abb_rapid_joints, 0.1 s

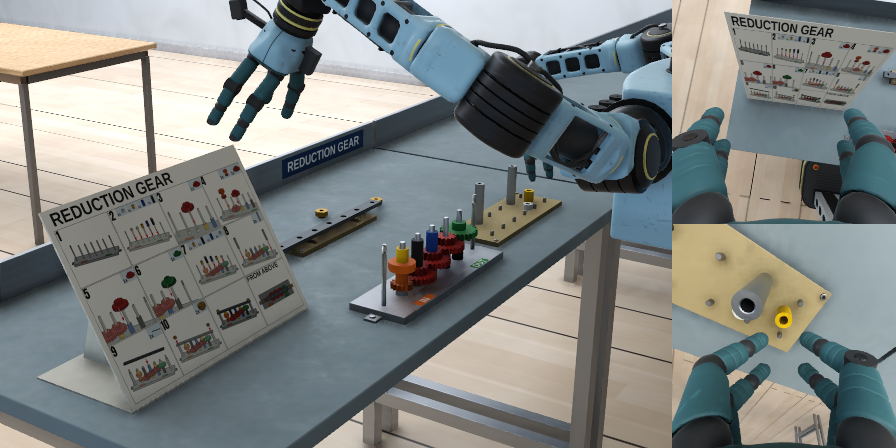R joints 100 61 -117 65 98 -84 62, 491 -505 80, -15 -9 -98, 50 -87 0, 29, tips 18 -23 131, 19 23 131, -19 23 131, -19 -23 131. L joints -7 112 33 90 -76 87 -71, 487 464 402, 47 6 -88, 13 -99 0, 112, tips 19 66 131, 19 -66 131, -19 -66 131, -19 66 131. Torso joints 706. Base. Camera -375 1531 733, 53 -78 -34, -83 -56 0
T_ROB_R: MoveAbsJ [99.7,60.9,-116.9,64.5,97.5,-84.2,62.0], vmax, fine, tool0;
T_ROB_R: g_MoveTo 29.2;
T_ROB_R: Set_thumb [18.1,-22.5,131.1];
T_ROB_R: Set_index [18.6,22.9,131.1];
T_ROB_R: Set_middle [-18.6,22.6,131.3];
T_ROB_R: Set_ring [-18.6,-22.6,131.1];
T_ROB_L: MoveAbsJ [-7.4,111.5,33.5,89.9,-76.1,87.0,-71.4], vmax, fine, tool0;
T_ROB_L: g_MoveTo 111.7;
T_ROB_L: Set_thumb [18.6,66.1,131.0];
T_ROB_L: Set_index [18.6,-66.1,131.0];
T_ROB_L: Set_middle [-18.6,-66.1,131.0];
T_ROB_L: Set_ring [-18.6,66.1,131.0];
Set_torso [706.0];
Set_base [0.0,0.0,0.0];

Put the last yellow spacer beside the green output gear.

T_ROB_R: MoveAbsJ [99.8,61.0,-116.9,64.9,97.5,-84.3,62.2], vmax, fine, tool0;
T_ROB_R: Set_thumb [18.1,-22.4,131.1];
T_ROB_R: Set_index [18.6,22.9,131.0];
T_ROB_R: Set_middle [-18.6,22.3,131.5];
T_ROB_R: Set_ring [-18.6,-22.7,131.0];
Set_base [0.1,0.0,0.0];
